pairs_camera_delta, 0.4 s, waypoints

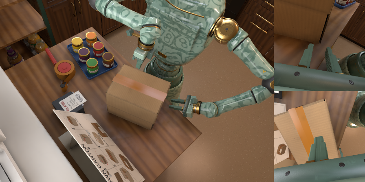R 9 -116 973, -20 57 80, 43 -68 59, 0. L 193 69 1174, -88 -12 47, 37 -78 50, 30. Base. Camera 1054, 9 -51 -86

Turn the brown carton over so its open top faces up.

R: position x=+40 y=+13 z=-6 rotation rx=-2.7 ry=-0.1 rz=-4.7 | L: position x=+0 y=+0 z=+0
